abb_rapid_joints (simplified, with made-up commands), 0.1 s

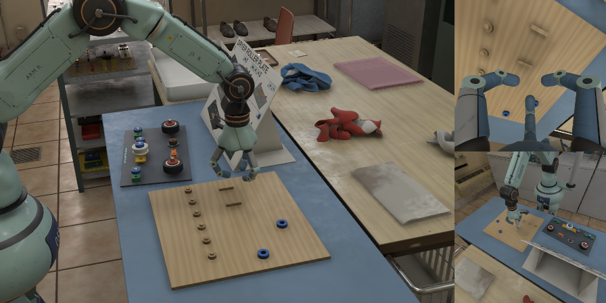R joints 1 41 87 1 49 4, 568 -6 954, -1 2 -100, 99 -10 -1, 39, tips 0 -27 132, 24 14 132, -24 14 133. Torso joints 321. Base. Camera 260 -1212 1685, 20 86 -47, 97 -25 -4
MoveAbsJ [1.0,41.2,86.6,1.3,48.8,4.0], v10, fine, tool0;
g_MoveTo 38.8;
Set_thumb [0.0,-27.3,132.4];
Set_index [23.8,14.0,132.4];
Set_middle [-23.7,13.5,132.7];
Set_torso [321.5];
Set_base [0.0,0.0,0.0];

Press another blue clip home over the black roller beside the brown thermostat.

MoveAbsJ [5.1,45.4,78.9,1.2,51.9,0.0], v400, fine, tool0;
g_MoveTo 38.6;
Set_thumb [0.0,-27.0,132.4];
Set_index [23.4,13.6,132.3];
Set_middle [-23.6,13.4,132.6];
Set_base [-0.1,0.0,0.0];
